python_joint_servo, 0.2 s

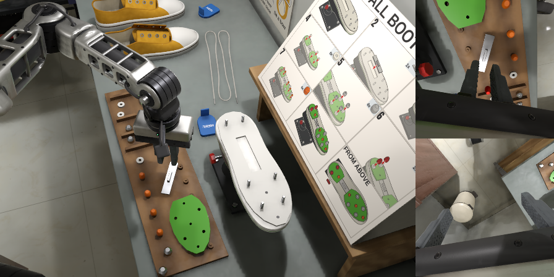R joints 126 34 -88 111 -54 100 -100, 321 -98 355, 0 0 -100, 0 100 0, 110. L joints 28 81 -33 120 -98 89 -61, 342 363 97, 0 -3 -100, -100 8 -1, 19. Torso joints 357. Base. Camera 474 -176 873, -5 61 -79, 100 9 0
right.servo_j([2.202, 0.597, -1.530, 1.931, -0.935, 1.739, -1.740])
right.gripper.move(0.110)
left.servo_j([0.486, 1.411, -0.568, 2.087, -1.711, 1.555, -1.059])
left.gripper.move(0.019)
torso.move(0.357)
base.move(0.000, 0.000, 0.000)

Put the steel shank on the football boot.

left.servo_j([0.487, 1.411, -0.575, 2.092, -1.733, 1.566, -1.072])
